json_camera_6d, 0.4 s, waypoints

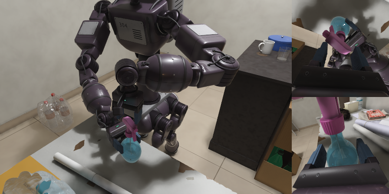R -64 185 789, 64 47 -61, -77 35 -54, 75. L -60 68 711, 0 84 54, -92 -22 33, 60. Camera 663, 0 -84 -55
{"right": {"position": [-0.064, 0.185, 0.789], "rotation": [0.042, -0.814, -0.580, -0.767, 0.346, -0.541], "gripper": 0.075}, "left": {"position": [-0.060, 0.068, 0.711], "rotation": [-0.395, 0.498, -0.772, -0.919, -0.216, 0.331], "gripper": 0.060}}

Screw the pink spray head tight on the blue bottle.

{"right": {"position": [-0.064, 0.185, 0.789], "rotation": [0.043, -0.814, -0.580, -0.765, 0.346, -0.543], "gripper": 0.067}, "left": {"position": [-0.061, 0.074, 0.715], "rotation": [0.341, 0.507, -0.792, -0.940, 0.182, -0.289], "gripper": 0.053}}
